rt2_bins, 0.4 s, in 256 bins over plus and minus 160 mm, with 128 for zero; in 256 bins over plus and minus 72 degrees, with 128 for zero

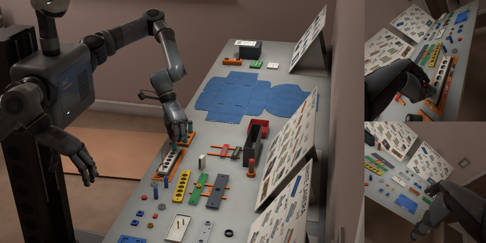R 381 -472 1110, 0 0 -100, 100 0 0, 96, tips 17 -13 122, 29 106 123, 6 107 125, -18 107 121. L 464 72 916, 1 -5 -100, -79 61 -4, 13, tips 16 -31 123, 25 -62 125, 6 -59 125, -14 -43 57. Base. Camera 983 -1344 1789, -29 83 -47, 95 31 -3

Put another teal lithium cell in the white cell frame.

0 128 128 128 128 128 128 0 128 128 128 128 128 128 128 128 128 128 128 128 128 128 150 128 128 128 196 128 132 128 128 125 127 128 123 128 128 130 134 128 128 128
